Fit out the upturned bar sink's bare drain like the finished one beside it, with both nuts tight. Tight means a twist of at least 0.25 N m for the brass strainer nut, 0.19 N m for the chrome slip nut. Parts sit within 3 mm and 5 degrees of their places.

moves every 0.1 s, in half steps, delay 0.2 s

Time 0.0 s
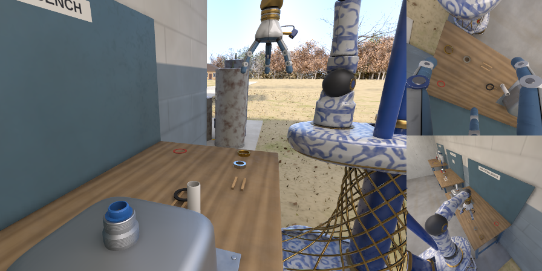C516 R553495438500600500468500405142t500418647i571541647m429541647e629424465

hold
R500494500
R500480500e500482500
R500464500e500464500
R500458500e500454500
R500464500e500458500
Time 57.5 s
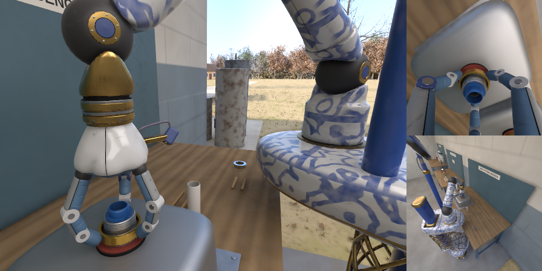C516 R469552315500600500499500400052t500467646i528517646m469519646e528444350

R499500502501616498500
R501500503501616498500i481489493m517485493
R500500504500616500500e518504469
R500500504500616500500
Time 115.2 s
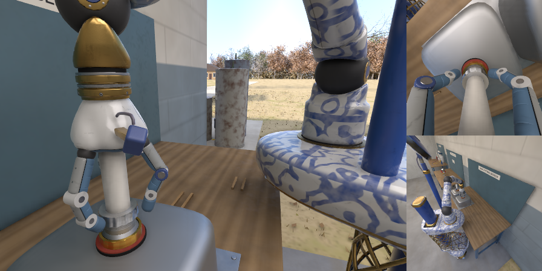C516 R469544315500600501406500467059t500462647i533518647m468518647e534442344

R500500500500384500500
R501500498498386499500e486498522
R500500500498386499500
R500500500500384500500
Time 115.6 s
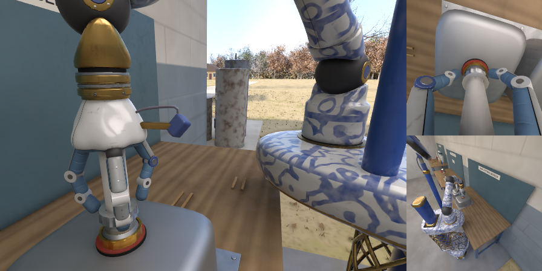C516 R469545315500600500461500408059t500462647i533518647m468519647e531441349

R500500500500384500500
R500500500500384500500
R500500500500386500500
R500500500500386500500
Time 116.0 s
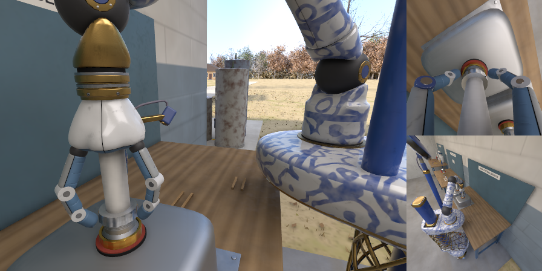C516 R469545315500600501543500410059t500462647i533518647m468519647e527442355

R500500500500384500500t500504500i497499500m503498500e487504520
R500500500498384499500t500506500i495497500m505497500
R503500499498392499500t500506500i495497500
R500498500499432502500t500506500i495497500m505497500
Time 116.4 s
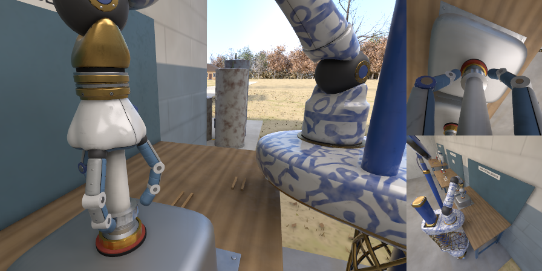C516 R469545315501600501596500471054t500466647i531517647m470517647e524443360

R500498500499474502500t500500499i495497499m501500499
R502500501500496500500t500503499i498499499m503499499
R502500501t500506498i494497498m507496498
R500500500500508500500t500509498i492496497m509495497
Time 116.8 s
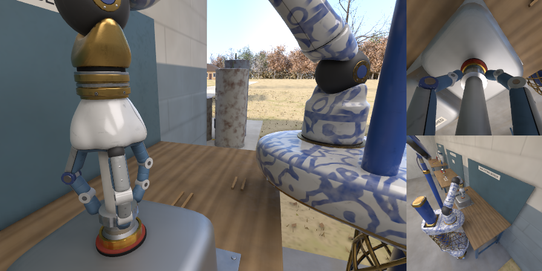C516 R469545315500600500600500501050t500467647i527515647m471517647e523443362

R500500500500546500500
R502500501500590500500
R502500501500612500500m508494498
R502500501500616500500e520494470
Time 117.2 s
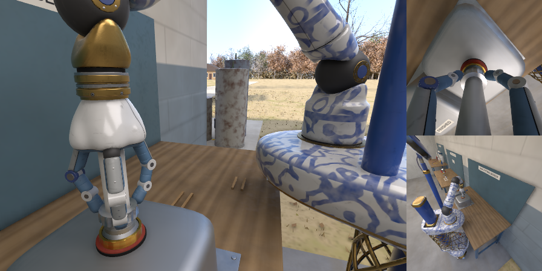C516 R469545315500600500592500460048t500468647i527515646m472517647e524443360

R499500502501616498500
R499500502501616498500
R501500503500616500500
R501500503502616501500
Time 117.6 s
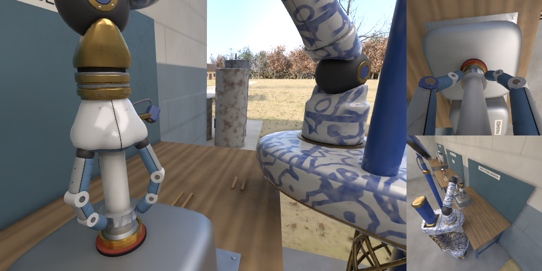C516 R469545315501600500541500409048t500469647i527516646m472517647e528442355

R501500503501614498500t500506498m508492497
R499500502501614498500e517500471
R501500503500616500500
R501500503502616501500
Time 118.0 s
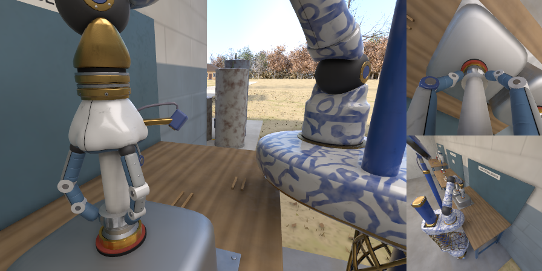C516 R469545315500600500452500413048t500469647i527516647m472518647e531442349

R501500503500616500500
R501500503501616498500
R501500503501616498500
R501502503503616499500e518508469
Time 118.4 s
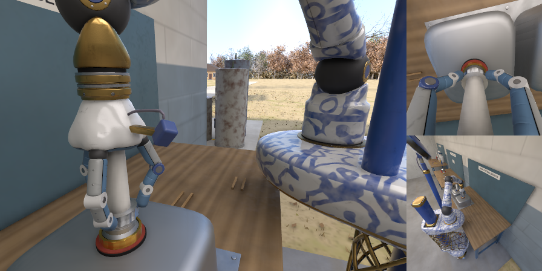C516 R469544315501600500403501478048t500469647i528516647m472517647e534442344

R501502503502616501500
R501502503500616500500
R501502503500616500500
R501502503500616500500
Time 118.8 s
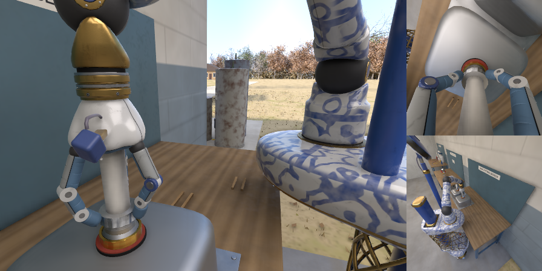C516 R469544315500600500418500557048t500469647i529515647m473515647e537444338

R501502503502614501500i489498497m506496498e518516469
R501502503501614498500t500505499i492498498m504497499
R501502503501616498500t500502500i497499500m501499500
R500502504500602500500t500499500i501500500m499500500
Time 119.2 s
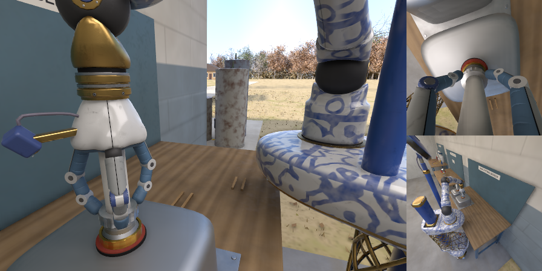C516 R469544314500600500477500597048t500468647i529515647m473515647e540446333

R501502503502524501500i502501500m499501500
R501502503502438501500t500499500i502502500m499501500e494494508
R500502500500392500500t500499500i503502500m498502500
R502500501500384500500t500497499i503502500m496502500
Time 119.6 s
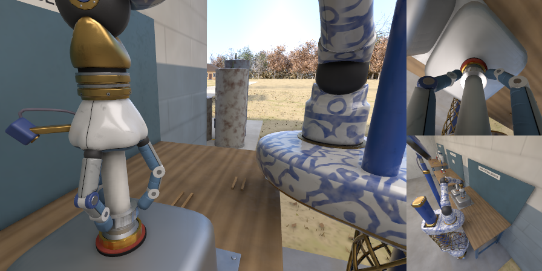C516 R469544315500600501497499600052t500465647i530515647m471515647e541447331

R500500500500384500500t500497499m497502500
R500502500500384500500
R500500500498384499500i500501500m499501500e486492524
R502500501498384499500
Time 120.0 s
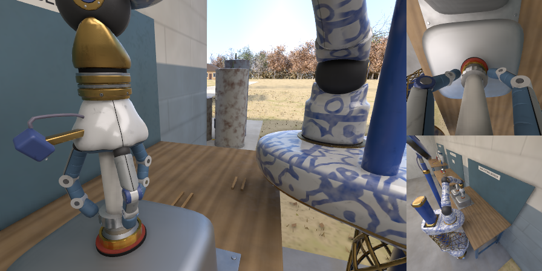C516 R469545315500600501418499557059t500462646i533517647m468518647e538444337

R500500500500384500500t500501500m500501500
R500500500500384500500i500501500
R500500500500386500500
R500500500500386500500
